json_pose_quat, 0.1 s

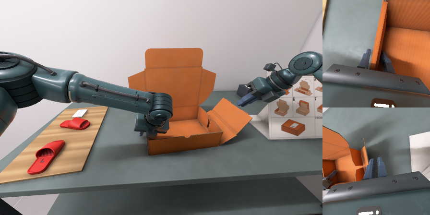R 569 -328 127, 45 34 -82, 18 -94 -29, 10. L 488 68 26, 44 29 -85, 17 -96 -24, 32. Base. Head 1 30. Camera 117 1 359, 87 2 -49, 2 -100 0
{"right": {"position": [0.569, -0.328, 0.127], "rotation": [0.167, -0.954, -0.050, -0.245], "gripper": 0.010}, "left": {"position": [0.488, 0.068, 0.026], "rotation": [0.139, -0.960, -0.053, -0.239], "gripper": 0.032}, "base": [0.000, 0.000, 0.000], "head": [0.020, 0.519]}

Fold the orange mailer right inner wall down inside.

{"right": {"position": [0.569, -0.319, 0.091], "rotation": [0.176, -0.953, -0.047, -0.241], "gripper": 0.014}, "left": {"position": [0.491, 0.072, 0.013], "rotation": [0.147, -0.956, -0.055, -0.248]}}
